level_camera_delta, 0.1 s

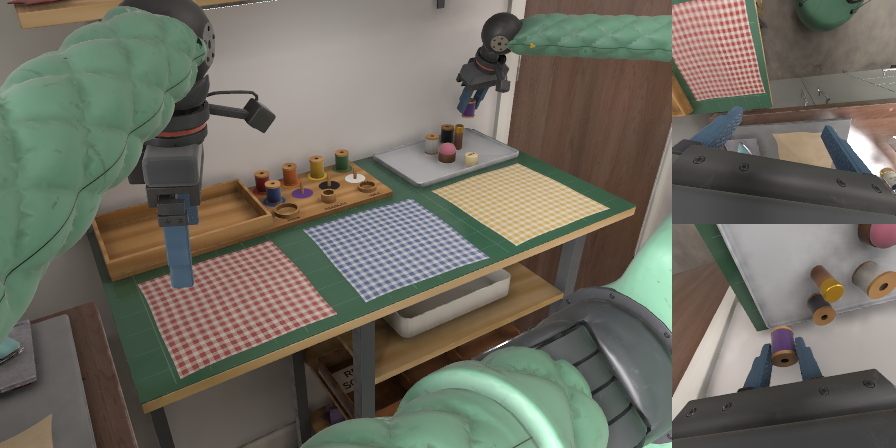R 312 486 1348, -20 91 37, -88 0 -48, 31. L -172 321 500, -8 100 -1, 17 0 -99, 110. Base. Camera 574, -2 52 85, 100 4 0

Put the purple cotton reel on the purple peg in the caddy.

R472486479500500500496 L500500500500500500500 B500500500
